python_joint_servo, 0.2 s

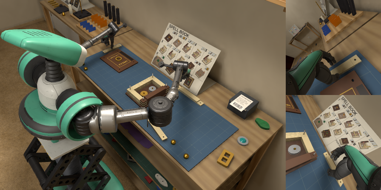R joints 99 38 -94 74 90 -51 3, 654 -146 128, 0 -1 -100, 84 54 0, 37, tips 15 21 124, 24 72 126, 7 72 126, -10 41 66, -21 39 60. L joints 68 30 -28 42 3 -92 81, 623 515 53, 1 0 -100, 0 -100 0, 36, tips 15 -21 124, 24 -72 125, 7 -72 126, -10 -40 66, -21 -39 59. Torso joints 256. Base. Camera -193 -859 1081, 46 56 -70, 77 -63 0
right.servo_j([1.727, 0.670, -1.649, 1.289, 1.577, -0.888, 0.059])
right.gripper.move(0.037)
right.move_thumb(0.015, 0.021, 0.124)
right.move_index(0.024, 0.072, 0.126)
right.move_middle(0.007, 0.072, 0.126)
right.move_ring(-0.010, 0.041, 0.066)
right.move_little(-0.021, 0.039, 0.060)
left.servo_j([1.191, 0.532, -0.497, 0.725, 0.051, -1.609, 1.408])
left.gripper.move(0.036)
left.move_thumb(0.015, -0.021, 0.124)
left.move_index(0.024, -0.072, 0.125)
left.move_middle(0.007, -0.072, 0.126)
left.move_ring(-0.010, -0.040, 0.066)
left.move_little(-0.021, -0.039, 0.059)
torso.move(0.256)
base.move(0.000, 0.000, 0.000)

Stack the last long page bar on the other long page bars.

right.servo_j([1.755, 0.599, -1.706, 1.181, 1.445, -0.893, 0.354])
right.move_index(0.023, 0.072, 0.126)
right.move_middle(0.007, 0.073, 0.126)
right.move_ring(-0.010, 0.041, 0.065)
left.servo_j([1.192, 0.531, -0.498, 0.722, 0.051, -1.607, 1.408])
left.move_index(0.024, -0.073, 0.125)
left.move_little(-0.022, -0.039, 0.059)
